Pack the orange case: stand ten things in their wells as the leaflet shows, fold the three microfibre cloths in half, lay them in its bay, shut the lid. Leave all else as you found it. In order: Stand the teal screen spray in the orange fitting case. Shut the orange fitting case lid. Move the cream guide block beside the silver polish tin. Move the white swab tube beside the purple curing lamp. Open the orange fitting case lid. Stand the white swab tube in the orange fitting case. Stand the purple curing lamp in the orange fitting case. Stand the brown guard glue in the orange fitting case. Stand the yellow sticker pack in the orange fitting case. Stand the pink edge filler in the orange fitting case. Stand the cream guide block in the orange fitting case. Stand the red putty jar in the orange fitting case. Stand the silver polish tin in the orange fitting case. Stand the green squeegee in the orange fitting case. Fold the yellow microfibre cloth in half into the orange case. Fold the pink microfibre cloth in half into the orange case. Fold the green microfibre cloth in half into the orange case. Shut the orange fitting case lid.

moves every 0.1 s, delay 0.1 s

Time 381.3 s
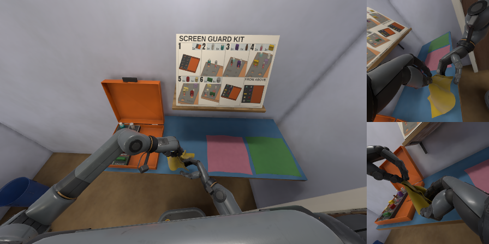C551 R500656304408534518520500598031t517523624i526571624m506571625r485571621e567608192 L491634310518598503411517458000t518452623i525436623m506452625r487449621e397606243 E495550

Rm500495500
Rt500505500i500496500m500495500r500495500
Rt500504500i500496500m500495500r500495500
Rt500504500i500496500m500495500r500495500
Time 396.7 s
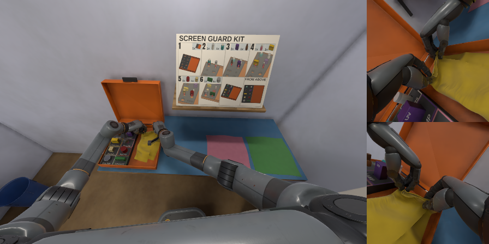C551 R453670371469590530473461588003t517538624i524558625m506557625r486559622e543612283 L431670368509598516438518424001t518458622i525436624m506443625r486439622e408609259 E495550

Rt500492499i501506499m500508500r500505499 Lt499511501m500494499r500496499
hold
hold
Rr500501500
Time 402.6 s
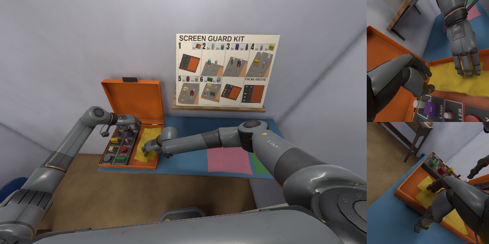C551 R458673331500600505400500504096t517487622i529603625m506607625r482607621e559588307 L428647355504600508416508447022t517473624i525434624m506434625r486434621e395600255 E495550

hold
hold
hold
R500502500
R500504500
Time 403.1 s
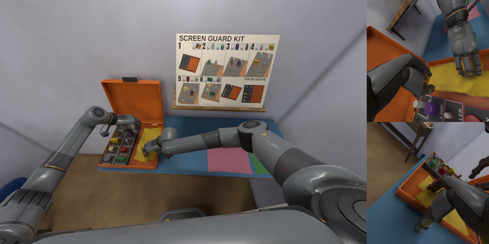C551 R458674331500600505400500504096t517487622i529603625m506607625r482607621e559588307 L428647355504600508416508447022t517473624i525434624m506434625r486434621e395600255 E495550

R500504500
R500503500
hold
hold
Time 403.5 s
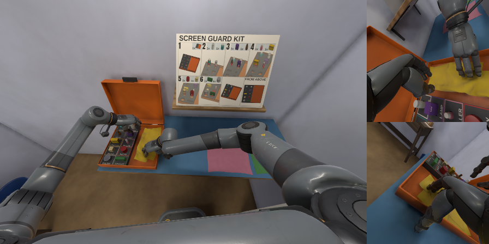C551 R458675331500600505400500504096t517487622i529603625m506607625r482607621e559589307 L428647355504600508416508447022t517473624i525434624m506434625r486434621e395600255 E495550

hold
Ri501505498m500500499
Ri501506498
hold
Ri501506498
Ri500501500
R500500500i500498500
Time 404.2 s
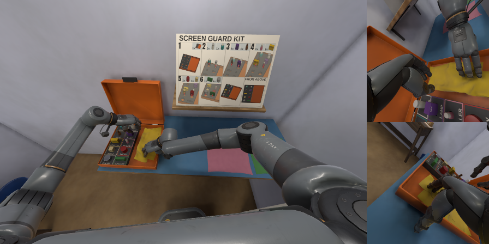C551 R458675331500600505400500504096t517487622i529608623m506607624r482607621e559589307 L428647355504600508416508447022t517473624i525434624m506434625r486434621e395600255 E495550

Ri500498501m500500501
hold
hold
hold
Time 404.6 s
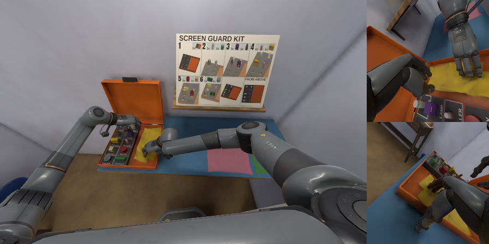C551 R458675331500600505400500504096t516487622i529607623m506607625r482607621e559589307 L428647355504600508416508447022t517473624i525434624m506434625r486434621e395600255 E495550

hold
hold
hold
hold
hold
hold
hold
hold
Rm500500499
hold
hold
hold
hold
Rm500500501
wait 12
Rm500499499
hold
hold
hold
Rm500501501
hold
hold
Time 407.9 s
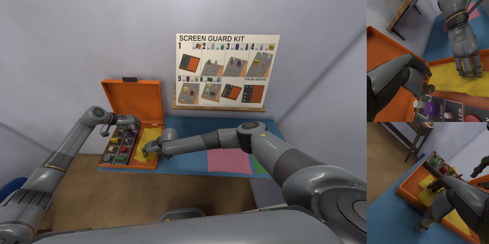C551 R458675331500600505400500504096t516487622i529606623m506607624r482607621e559589307 L428647355504600508416508447022t517473624i525434624m506434625r486434621e395600255 E495550

hold
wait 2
R502500500
R503500499
R505501499
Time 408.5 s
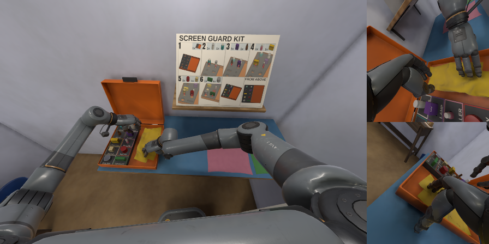C551 R458675331500600505400500504096t516487622i529606623m506607625r482607621e559589307 L428647355504600508416508447022t517473624i525434624m506434625r486434621e395600255 E495550

R506500500
R506500500
R505500500
R504500500
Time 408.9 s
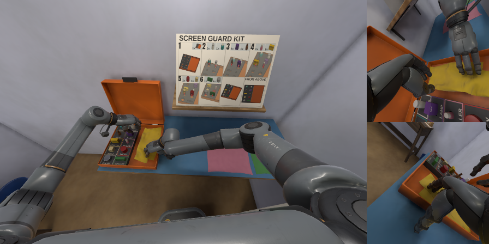C551 R460675331500600505400500504096t516487622i529606623m506608625r482607621e561589307 L428647355504600508416508447022t517473624i525434624m506434625r486434621e395600255 E495550

R504500500
hold
hold
hold
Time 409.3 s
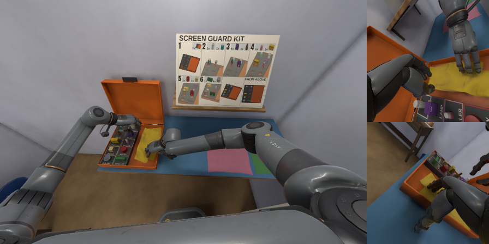C551 R462675331500600505400500504096t516487622i529606623m506607625r482607621e562589307 L428647355504600508416508447022t517473624i525434624m506434625r486434621e395600255 E495550

hold
Rm500499500
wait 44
R499497500
R498495500
R496496501
R495498501
R493500501
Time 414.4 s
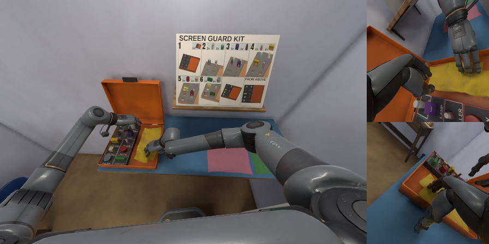C551 R460674331500600505400500504096t516487622i529606623m506607625r482607621e561588307 L428647355504600508416508447022t517473624i525434624m506434625r486434621e395600255 E495550

R493502501
R495504500
R499505500
R500504500
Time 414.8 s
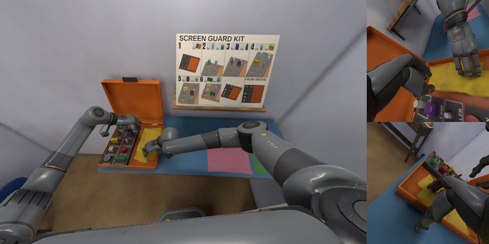C551 R458675332500600505400500504096t516487622i529606623m506607625r482607621e559589307 L428647355504600508416508447022t517473624i525434624m506434625r486434621e395600255 E495550

R500503500
hold
L500500500
R502502500500500499500
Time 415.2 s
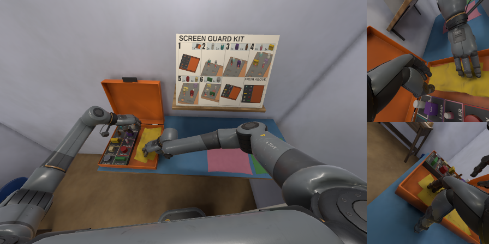C551 R458676332500600505400499504096t516487622i529607623m506607625r482607621e559589307 L428647355504600508416508447022t517473624i525434624m506434625r486434621e395600255 E495550

R503502500i500499500
R505502500
R506502500
R507502500
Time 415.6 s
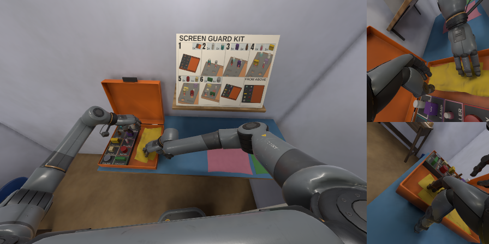C551 R459676332500600505400499504096t516487622i529604624m506608624r482607621e560589307 L428647355504600508416508447022t517473624i525434624m506434625r486434621e395600255 E495550

R507502501
R507502501i500502499
R507502500i500503499
R507502500m500498500
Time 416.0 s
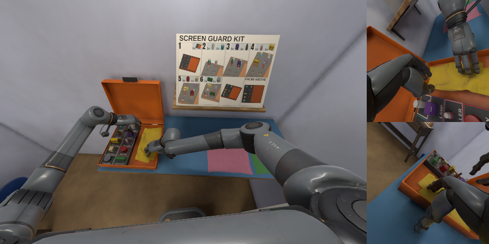C551 R462676332500600505400499504096t516487622i529604624m506609624r482607621e562589307 L428647355504600508416508447022t517473624i525434624m506434625r486434621e395600255 E495550

R506502501i500503499m500497500
hold
R502501500m500496501
hold
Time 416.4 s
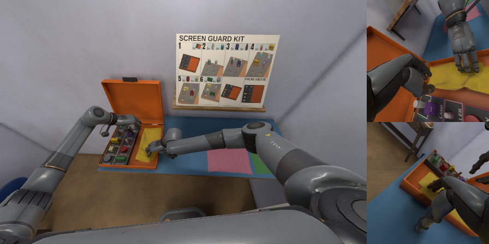C551 R463676332500600505400500504096t516487622i529608623m506608624r482607621e563588307 L428647355504600508416508447022t517473624i525434624m506434625r486434621e395600255 E495550

Rm500496501
Ri500499500m500496501
hold
Rm500495501
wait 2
Ri500499501m500496502
Rm500496502
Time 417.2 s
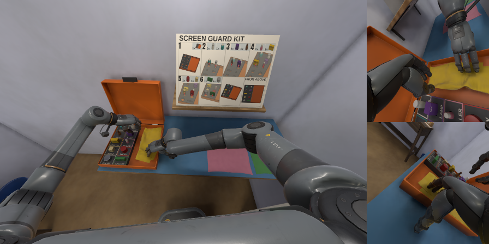C551 R463676332500600505400500504096t516487622i529607623m506607624r482607621e563588307 L428647355504600508416508447022t517473624i525434624m506434625r486434621e395600255 E495550

hold
hold
hold
hold
Rm500496500
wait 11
Ri500501500
hold
hold
hold
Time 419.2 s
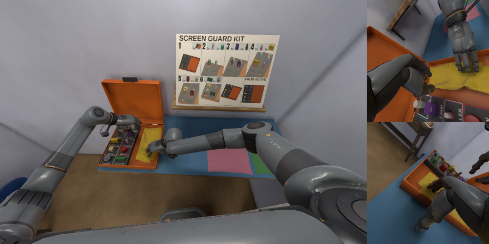C551 R463676332500600505400499504096t516487622i529606624m506607624r482607621e563588307 L428647355504600508416508447022t517473624i525434624m506434625r486434621e395600255 E495550

hold
hold
hold
Rm500497501
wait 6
Ri500502499
hold
hold
hold
hold
hold
Ri500504499
hold
hold
Ri500500501
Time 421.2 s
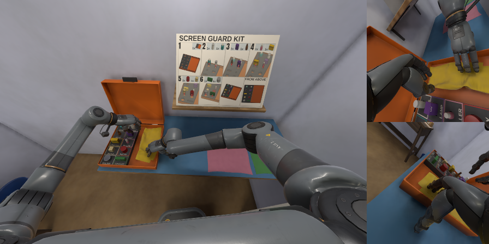C551 R463676332500600505400499504096t516487622i529607623m506607625r482607621e563588307 L428647355504600508416508447022t517473624i525434624m506434625r486434621e395600255 E495550

hold
Ri500498501
hold
hold
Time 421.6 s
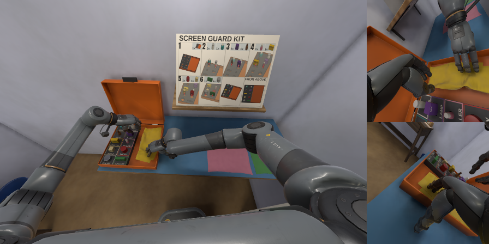C551 R463676332500600505400500504096t516487622i529607623m506607624r482607621e563588307 L428647355504600508416508447022t517473624i525434624m506434625r486434621e395600255 E495550

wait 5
Rm500497500
hold
hold
hold
Rm500497501
hold
hold
Ri500499500
hold
hold
hold
hold
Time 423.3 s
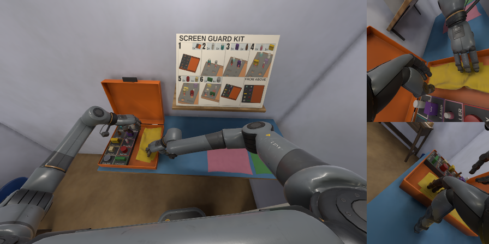C551 R463676332500600505400499504096t516487622i529606623m506607625r482607621e563588307 L428647355504600508416508447022t517473624i525434624m506434625r486434621e395600255 E495550

Rm500497501
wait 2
R503502501
R504502501
R505502502
R506502502
R507502502
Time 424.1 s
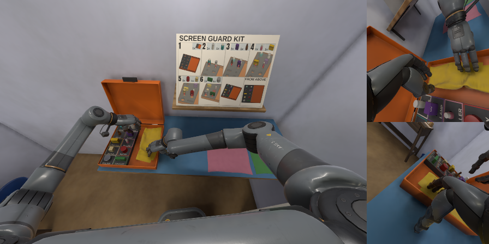C551 R464676333500600505400499504096t516487622i529606623m506608625r482607621e564588307 L428647355504600508416508447022t517473624i525434624m506434625r486434621e395600255 E495550

R506502502
R505502502
R504502502m500496501
R503502501
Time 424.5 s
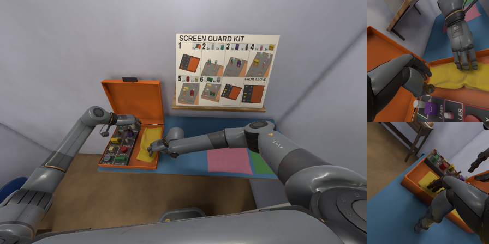C551 R465676333499600505400499504096t516487622i529606623m506608625r482607621e565588307 L428647355504600508416508447022t517473624i525434624m506434625r486434621e395600255 E495550

hold
Rm500495501
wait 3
R502493501t500511502i499491502m500493501r500496500
R502484501t500516502i499485502m500489500r501490500
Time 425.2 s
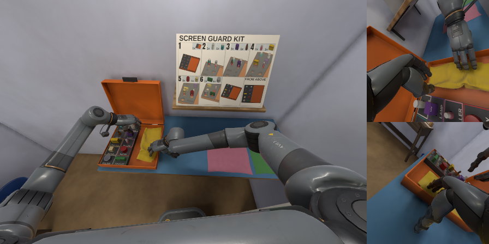C551 R466675333500600505400500504096t517489622i529604624m506605625r482606621e566587307 L428647355504600508416508447022t517473624i525434624m506434625r486434621e395600255 E495550

R502474500500502500500t500517501i499485501m500489499r501489500
R506469499500505500500t500512500i499489500m500490499r501489500
R514470499500509500500t500511500i499490500m500488500r501489500
R522476499500512500500t500507500i499489500m500488500r501489500
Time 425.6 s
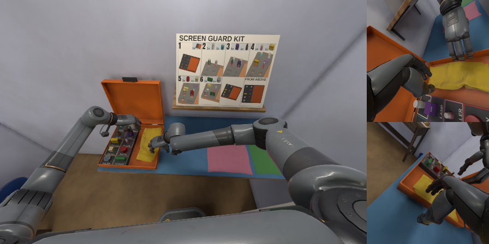C551 R469663333500600505401500512065t517507624i527587625m506591624r483592621e574584307 L428647355504600508416508447022t517473624i525434624m506434625r486434621e395600255 E495550

R526485500499514500500t500508500i500495500m500488500r501489500
R526492500498515501500i500496500m500495500r501490500e527504485
R526496500499516501500i500497500m500495500r500495500e525506483
R527498501499516500500m500499500r500497500
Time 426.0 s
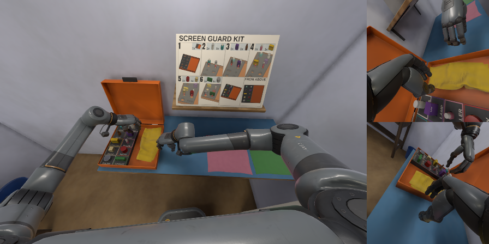C551 R480658333500600504406499534049t517515624i527580625m506581624r485579621e586586300 L428647355504600508416508447022t517473624i525434624m506434625r486434621e395600255 E495550

R528498501498516500500t501510499i499492499m500496500
R529498502499516501500t500501500i500498500m500499500
R529499502499515501500t500499500i500501500m500499500
R529499501499515500500
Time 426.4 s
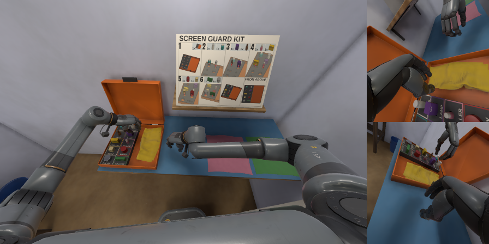C551 R493657334500600502417499555042t517518623i526576625m506578624r485579621e596589291 L428647355504600508416508447022t517473624i525434624m506434625r486434621e395600255 E495550

R528499502499516500500
R527500502499516500500
R527501501499516501500
R527502501499516500500
